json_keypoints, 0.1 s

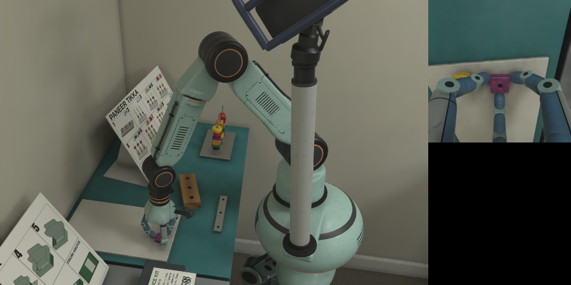R 294 262 25, 0 0 -100, 34 94 0, 35, tips 0 -26 147, 23 13 147, -22 13 147. Base. Camera -152 996 978, 30 -76 -58, -92 -39 4
{"arm": {"points": [293.8, 261.3, 144.9, 284.9, 235.6, 24.8, 303.6, 287.7, 25.0], "thumb": [0.0, -25.7, 146.5], "index": [22.6, 13.3, 146.7], "middle": [-21.8, 12.5, 146.7]}, "base": [0.0, 0.0, 0.000]}

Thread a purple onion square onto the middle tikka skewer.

{"arm": {"points": [294.0, 261.3, 145.1, 287.9, 243.4, 25.0, 301.0, 279.9, 25.2], "thumb": [0.0, -26.7, 146.5], "index": [22.6, 12.4, 146.7], "middle": [-17.8, 9.5, 146.7]}, "base": [-0.2, -0.1, 0.000]}
